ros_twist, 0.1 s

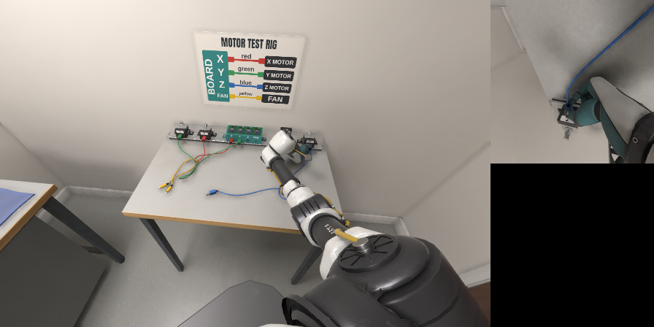R 460 -667 40, 13 -99 -10, -5 9 -99, 0, tips 17 37 124, 17 58 125, 6 45 63, -10 43 56, -22 42 51. Base. Head -34 45. Camera 74 -50 631, 56 -40 -72, -56 -83 2

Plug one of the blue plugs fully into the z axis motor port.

twist: {linear: {x: 0.007, y: -0.004, z: -0.003}, angular: {x: 0.01, y: 0.11, z: 0.03}}
gripper: {position: 0.000}
thumb: {thumb_x: 0.000, thumb_y: 0.000, thumb_z: 0.000}
index: {index_x: 0.000, index_y: 0.000, index_z: 0.000}
middle: {middle_x: 0.000, middle_y: 0.000, middle_z: 0.000}
ring: {ring_x: 0.000, ring_y: 0.000, ring_z: 0.000}
little: {little_x: 0.000, little_y: 0.000, little_z: 0.000}
cmd_vel: {linear: {x: 0.000, y: 0.000}, angular: {z: 0.00}}
head: {pan: 0.00, tilt: 0.00}
